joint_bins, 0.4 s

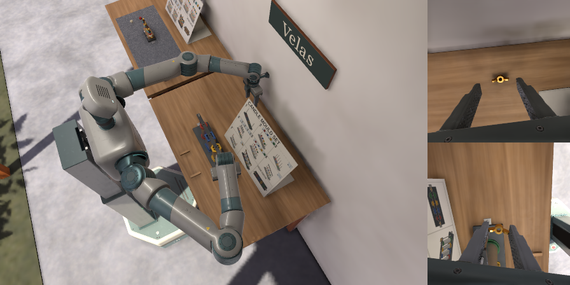R joints 106 67 -112 138 88 -80 -7, 413 -322 998, 0 0 -100, -97 23 0, 40. L joints 82 7 -89 44 84 -83 40, 787 82 912, 1 1 -100, 4 -100 -1, 70. Torso joints 756. Base. Camera 227 -739 2335, 15 43 -89, 89 -44 -6

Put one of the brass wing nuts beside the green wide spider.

142 99 133 113 150 128 181 2 129 128 128 129 128 127 129 140 126 128 128 128
